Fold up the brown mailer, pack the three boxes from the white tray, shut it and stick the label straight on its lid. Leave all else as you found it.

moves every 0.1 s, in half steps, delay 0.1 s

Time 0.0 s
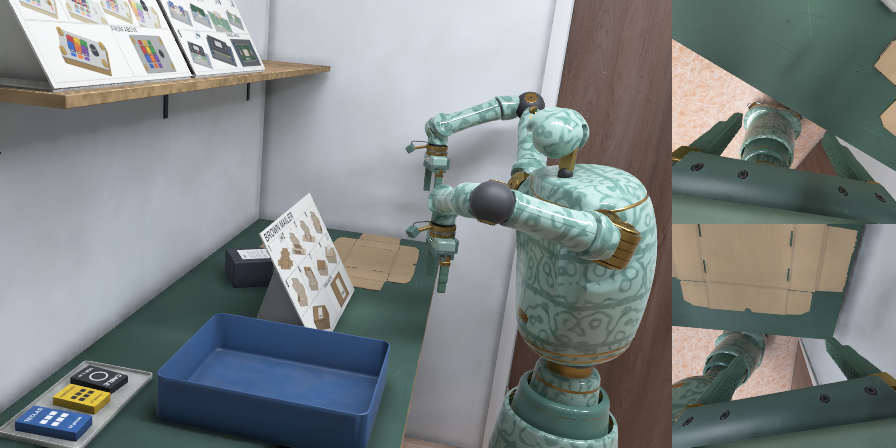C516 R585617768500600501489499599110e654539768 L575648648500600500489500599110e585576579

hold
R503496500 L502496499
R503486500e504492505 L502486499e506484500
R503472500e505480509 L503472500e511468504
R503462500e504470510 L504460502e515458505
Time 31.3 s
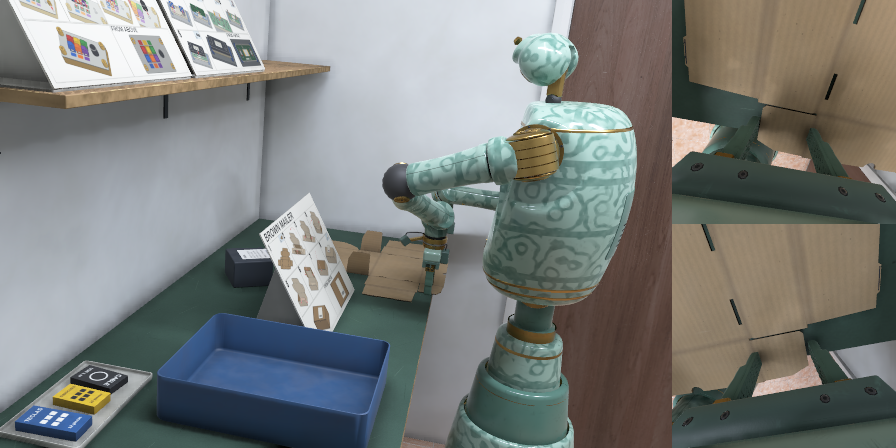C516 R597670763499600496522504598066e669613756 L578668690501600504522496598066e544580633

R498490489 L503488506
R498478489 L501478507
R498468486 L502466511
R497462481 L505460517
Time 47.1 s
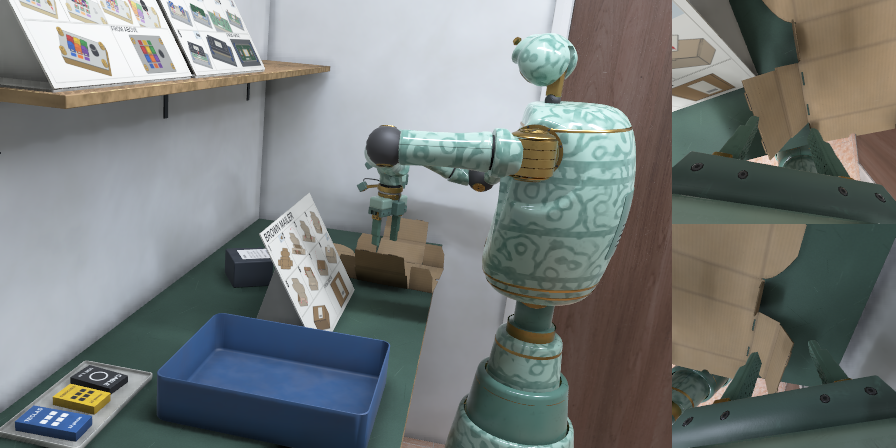C516 R552634770501600499471501596067e621597761 L542632683500600500574500567069e531557615

R444524456503418503500 L520548560500578500500
R448530455503418503520 L518552559503576500512
R463552453503418503500 L515566549503568500500
R479576454503424503500 L512582540501556501515
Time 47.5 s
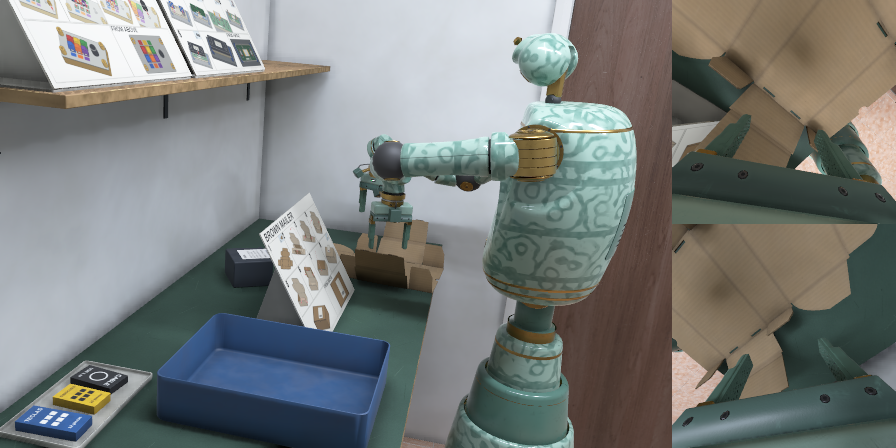C516 R540639762501600499420501560098e610596752 L546642696500600500599500513090e537568627

R493596471501454501500 L510596532501546501500
R496600490501484501500 L507598523501538501500
R499566499 L504574513501522501500
R500522497 L501542504
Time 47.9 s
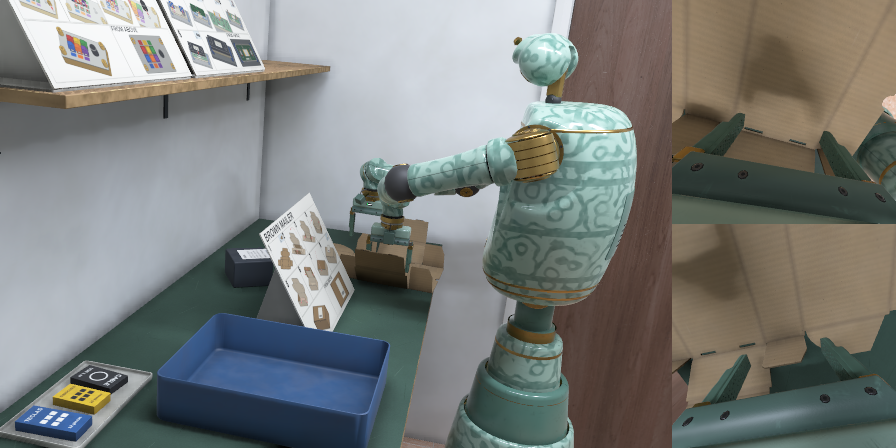C516 R537658756501600499404501528098e608600746 L548662703500600499597499476105e547583636

L501522499
L500514497501500501500
L500516497
L500518497
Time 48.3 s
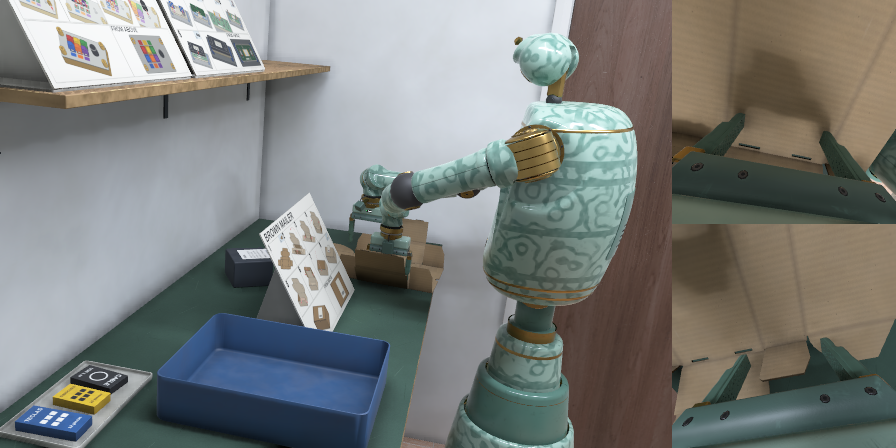C516 R538661755500600500404500528098e609601745 L548667704500600500596500473104e549586637

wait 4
R497500500
hold
hold
hold
R498500510500502500500
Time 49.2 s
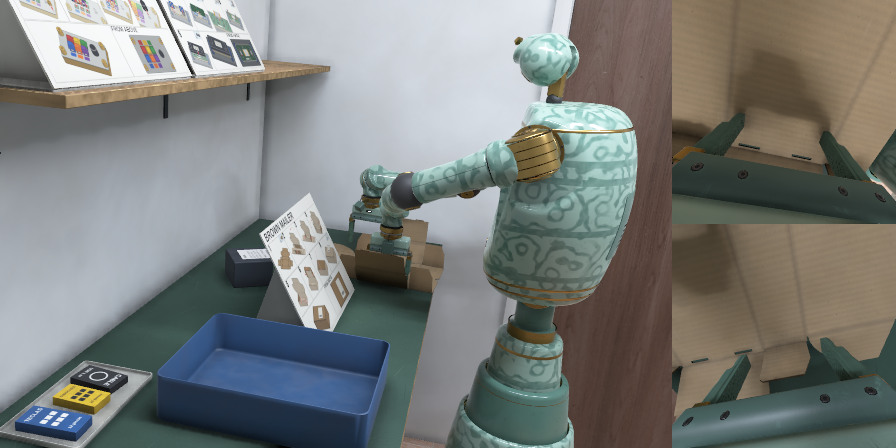C516 R537661755500600500404500528098e608601745 L548667704500600500596500473104e549586637

R502500517500504500490
R517500509500504500500
R529498496
R536484492
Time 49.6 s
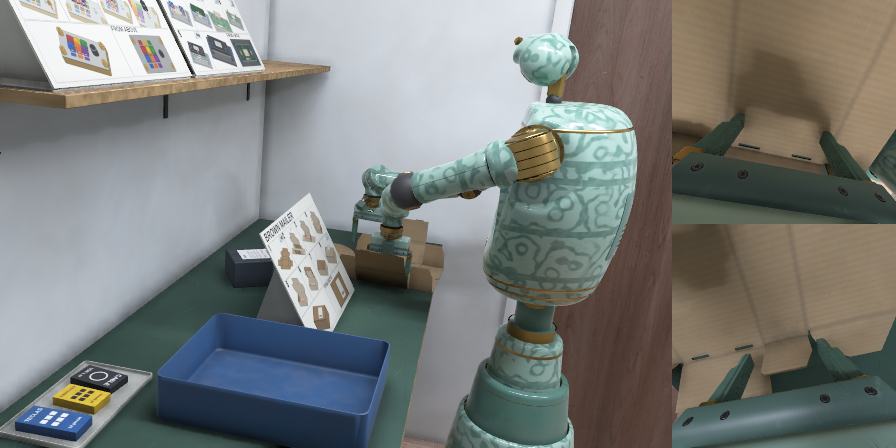C516 R540661757500600500405500530088e610601747 L548667704500600500596500473104e549586637

R537468490
R543468488
R547474487
R554488486
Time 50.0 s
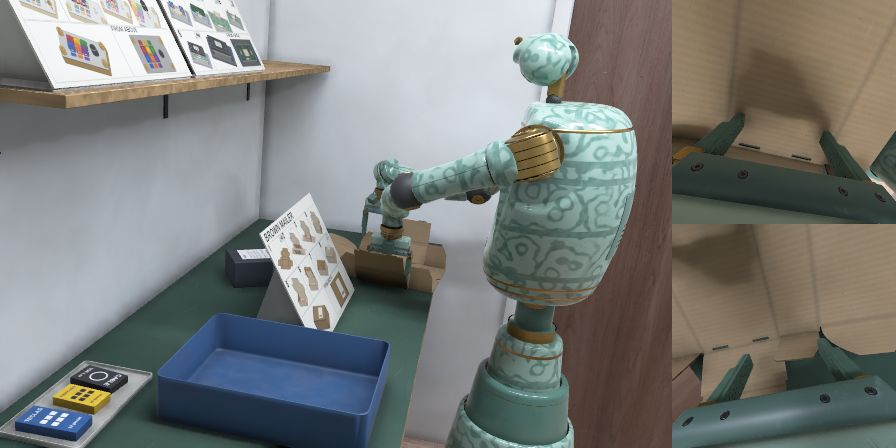C516 R547653754498600501405497530090e619606750 L549667704500600501596500472104e549586637

R559500482
R560512480
R553522484
R511518498
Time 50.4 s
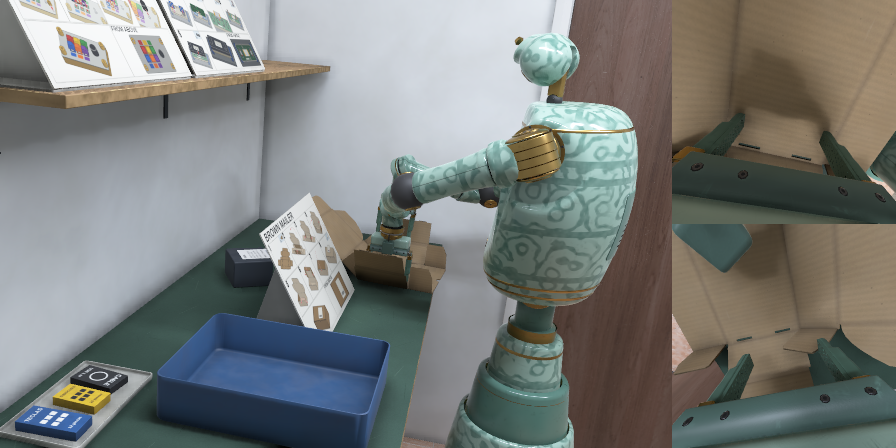C516 R558650751495600502405495530089e630609754 L549667704500600501596500472104e549586637

R466510510e451490485
R440514517e430484474
R438516518
R463486510
